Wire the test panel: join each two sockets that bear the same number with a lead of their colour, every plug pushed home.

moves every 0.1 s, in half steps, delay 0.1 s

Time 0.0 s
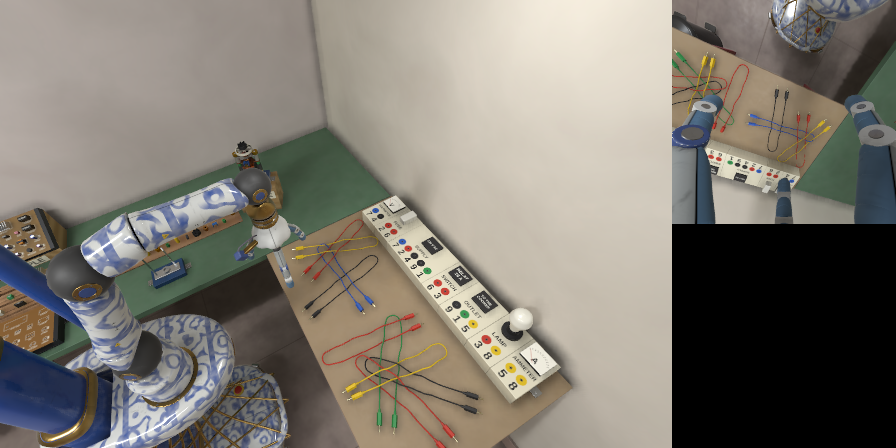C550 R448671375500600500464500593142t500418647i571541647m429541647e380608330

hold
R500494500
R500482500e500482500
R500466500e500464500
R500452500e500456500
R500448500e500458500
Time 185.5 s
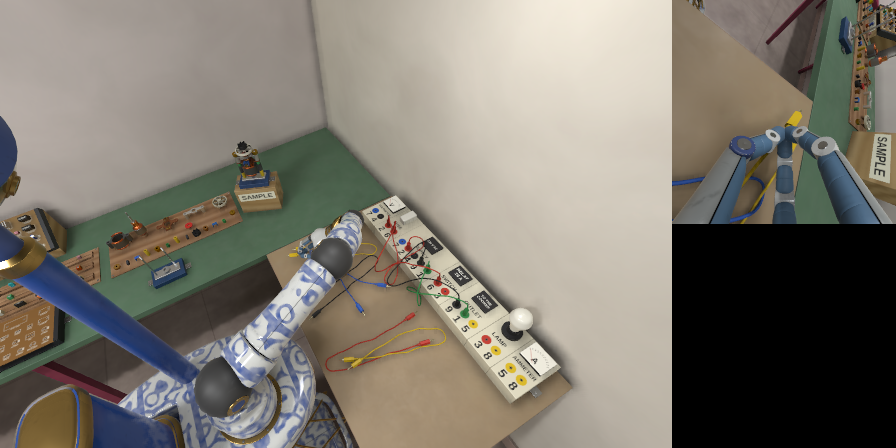C550 R447743429426567503469463588000t500494648i506504649m493505648e483654362

hold
R506474501502500501500
R514446503503502502500
R519426503508506507500t500509496i490493494e506454476
R523412504510510510500e515452465
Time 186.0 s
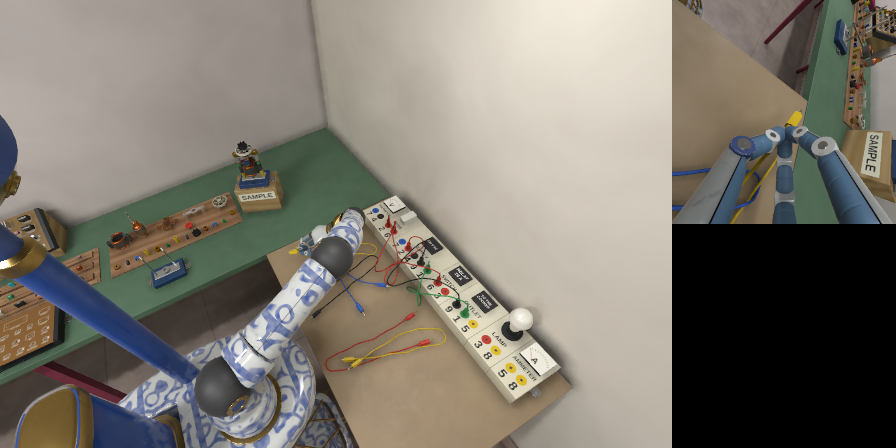C550 R449737429425566504470461587000t500494648i506504649m493505648e483651360

R529400505514512512500e521452454
R532392504517514514500i489492493m511493494
R529394505519516515500t500510495i488492493m512492493
R531394506521518516500t500511494i487491492m513491492
R532394504520518518500t500512494i486491491m514491492
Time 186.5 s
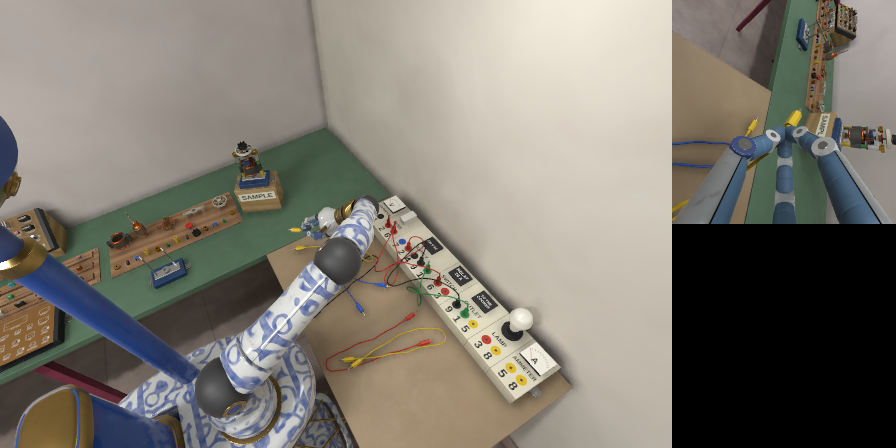C550 R456709431420556523486447583000t500494648i505504649m493506649e488637347

R530394503522518519500t500513493i485490490m515490491
R528396504522520519500i484490490m515490490
R528396507522520519500
R527396506523520520500
R526396503523520520500
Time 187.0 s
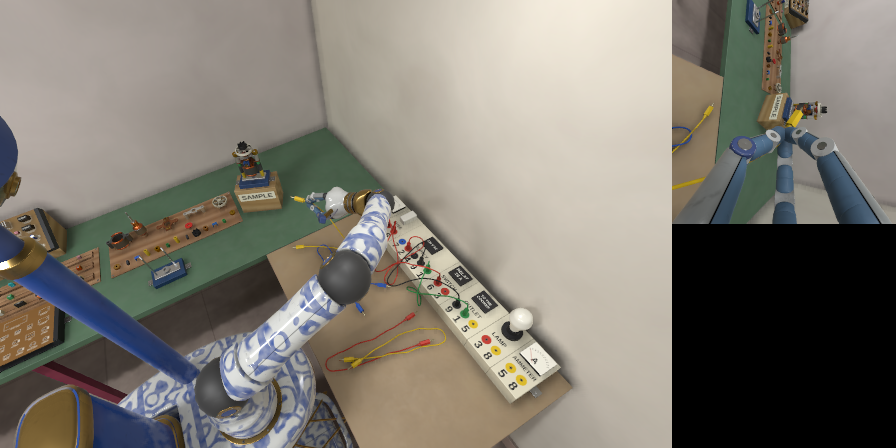C550 R464680434420536547511431571000t500494648i504504648m493505649e492627332

R526394503523520520500
R523396504523518520500
R524396506523520520500
R522394505523520520500
R521392503524520518500
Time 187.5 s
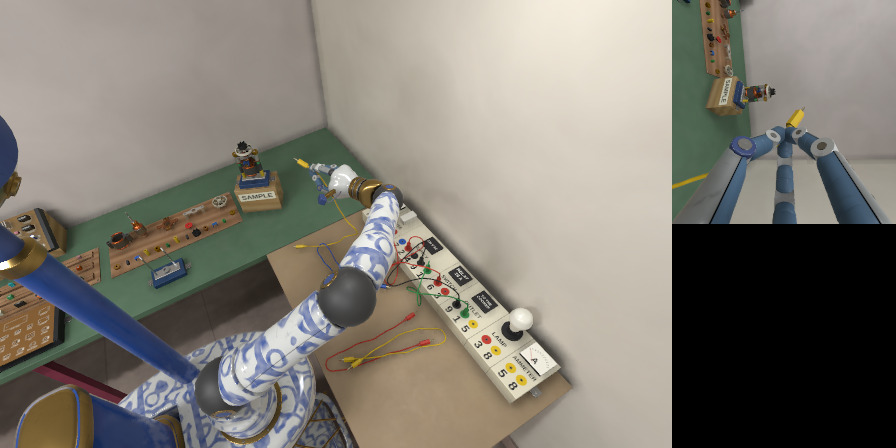C550 R472647436428508568538421549000t500494648i504504648m493505649e493621317

R519394503523518517500
R516394504521516516500
R516390504519516515500
R517388503519516515500
R514388503517514514500
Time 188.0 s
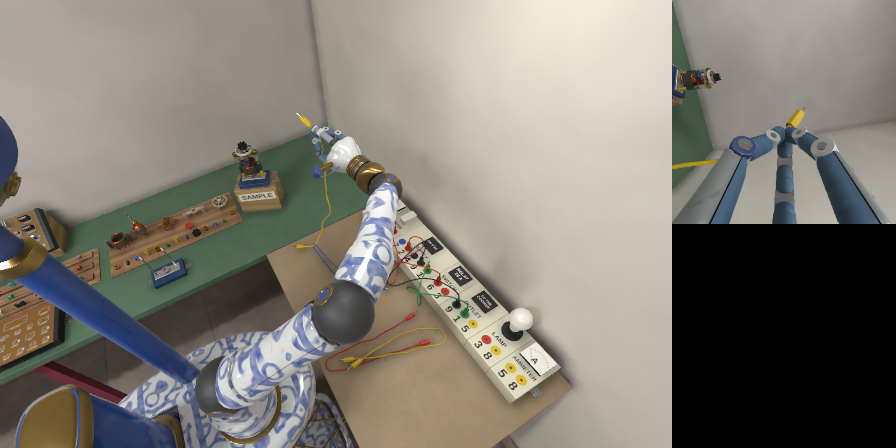C550 R477620437439487578554420528000t500494648i504504648m493505649e491617311

R512390502510510510500
R508394502506506506500
R503402502
R503416502
R504432500
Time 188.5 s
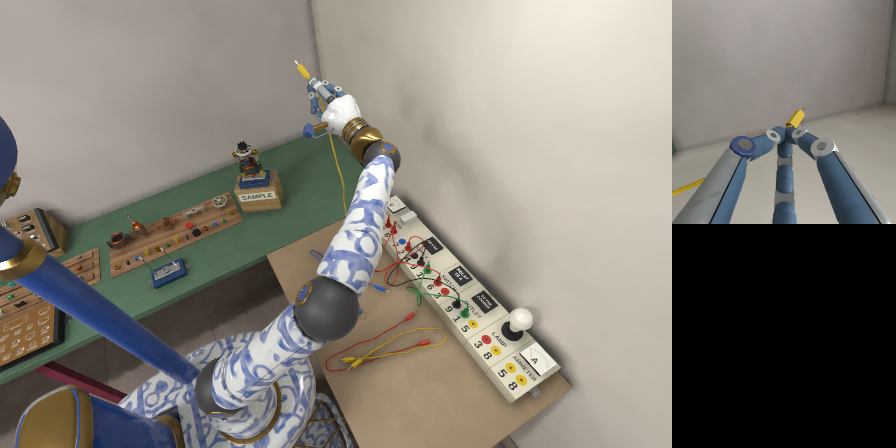C550 R480590438446476581561423517000t500494648i504504648m493505649e485611311

R501446498
R500460500
R500474500
R500486500
R500492500
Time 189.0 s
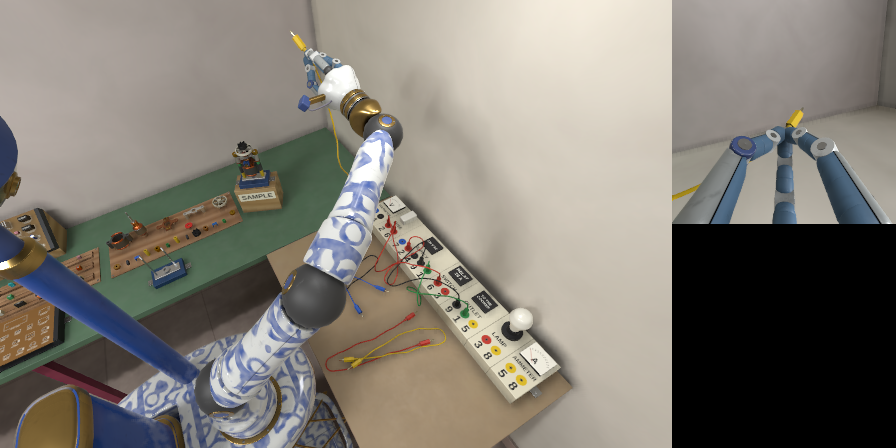C550 R480576438447475581561423517000t500494648i504504648m493505649e481608315

hold
hold
hold
hold
hold
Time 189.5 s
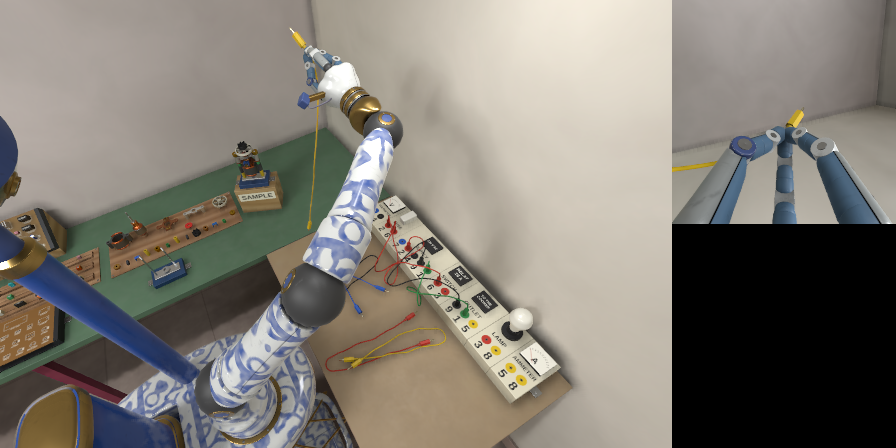C550 R480575438447475581561423516000t500494648i504504648m493505649e481608315

hold
hold
hold
hold
hold
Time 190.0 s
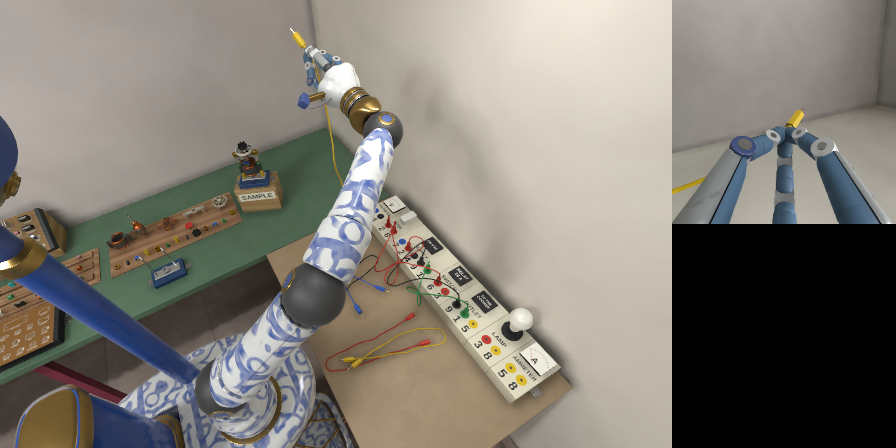C550 R480575438447475581561423516000t500494648i504504648m493505649e481608315

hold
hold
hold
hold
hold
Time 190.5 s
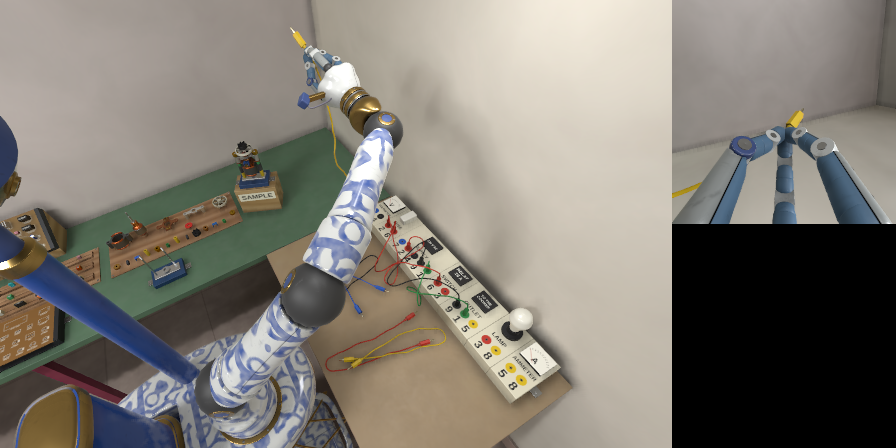C550 R480575438447475581561423516000t500494648i504504648m493505649e481608315

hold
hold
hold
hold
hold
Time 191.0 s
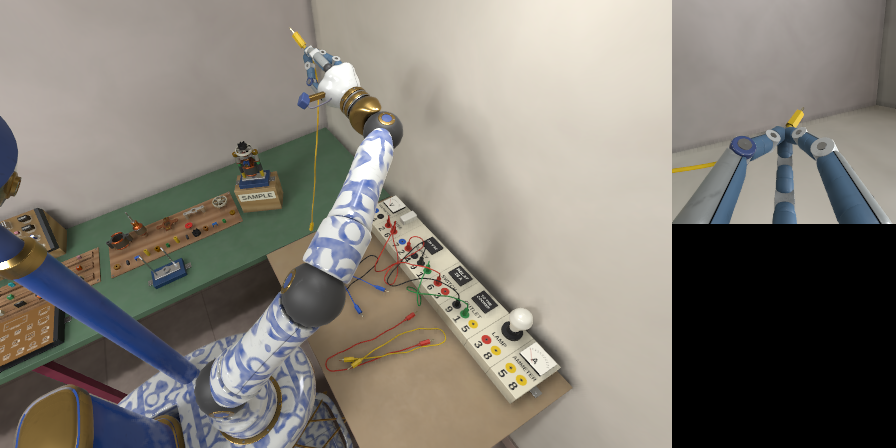C550 R480575438447475581561423516000t500494648i504504648m493505649e481608315

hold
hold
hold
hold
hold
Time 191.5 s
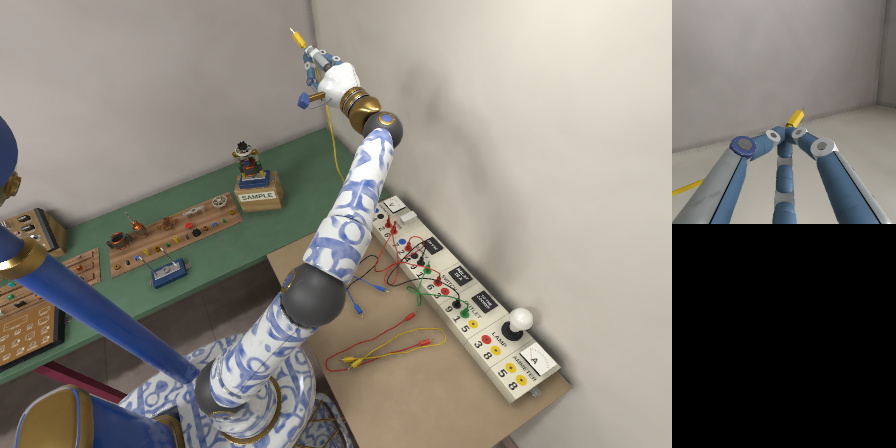C550 R480575438447475581561423516000t500494648i504504648m493505649e481608315

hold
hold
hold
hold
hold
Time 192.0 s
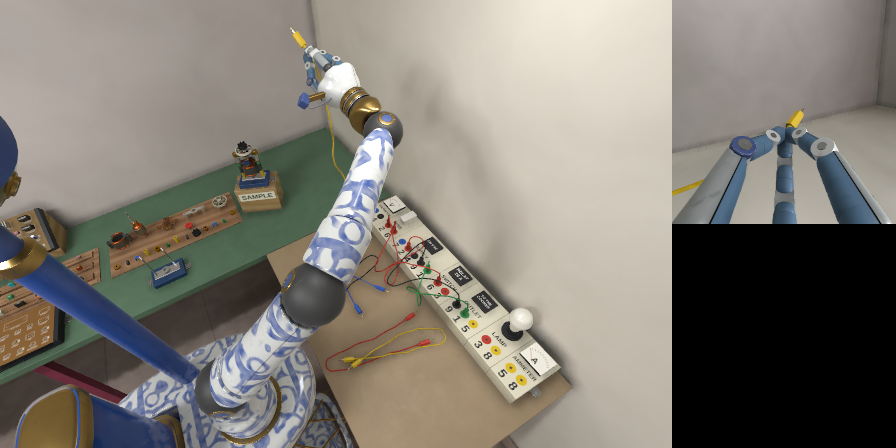C550 R480575438447475581561423516000t500494648i504504648m493505649e481608315

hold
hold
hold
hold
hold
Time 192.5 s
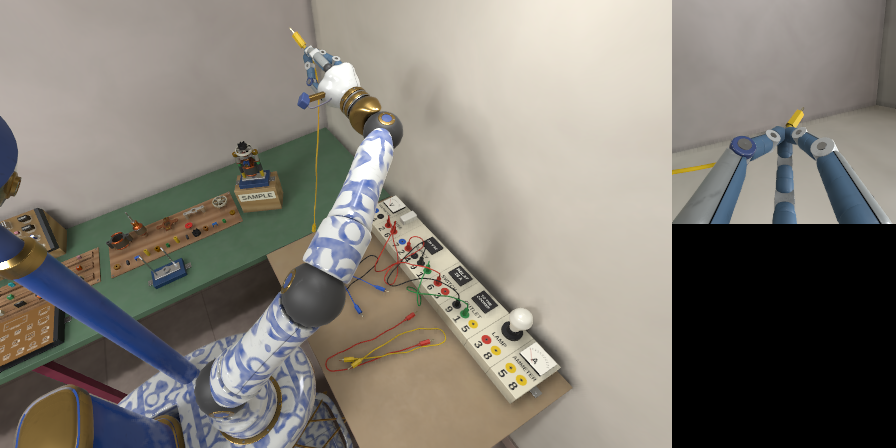C550 R480575438447475581561423516000t500494648i504504648m493505649e481608315

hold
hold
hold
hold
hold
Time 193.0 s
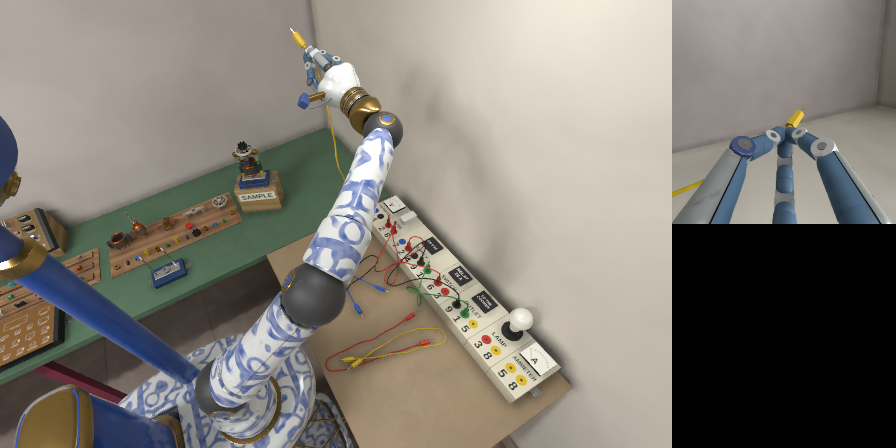C550 R480575438447475581561423516000t500494648i504504648m493505649e481608315

R507504472499500502500
R513508443498500503500
R517510427495500504500
R518512430495500504500
R518512430495498504500
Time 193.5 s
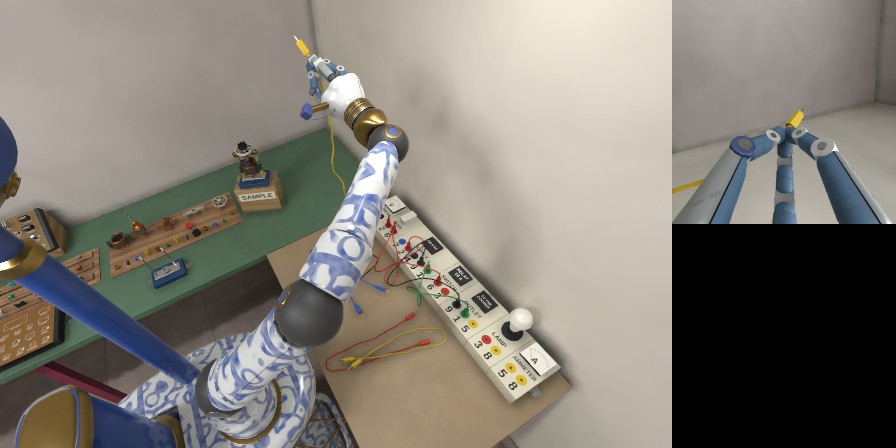C550 R483577428448475582563425517000t500494648i504504648m493505649e480605305

R518512426495498504500e478484444
R522514416494498506500e471484441
R522516407494498506500
R528518392494498506500
R531520378493498505500
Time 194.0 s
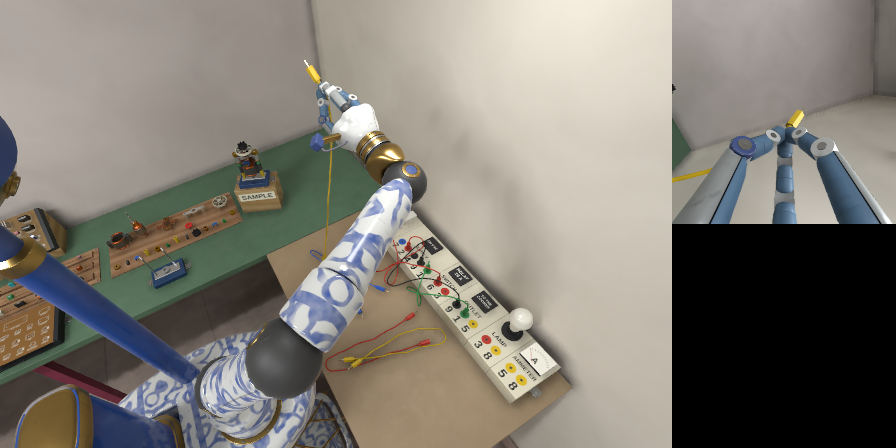C550 R489581406449476583567429521000t500494648i504504648m493505649e473601288

R534522368493498505500
R534522365494498506500
R534522365494498506500
R534524365492498507500
R532522372492498507500
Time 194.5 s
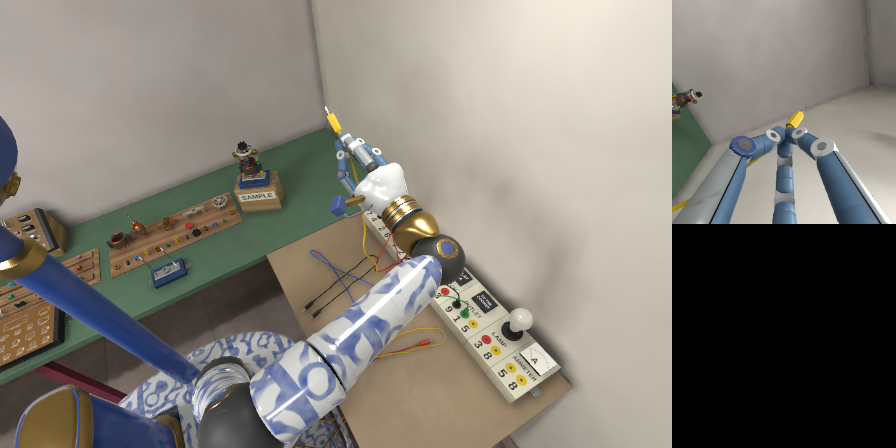C550 R498587370451478585572435524000t500494648i504504648m493505649e463602268

R532520381494498506500
R530520388494498506500
R527518398494498506500
R522514416494498506500
R519512433493498505500
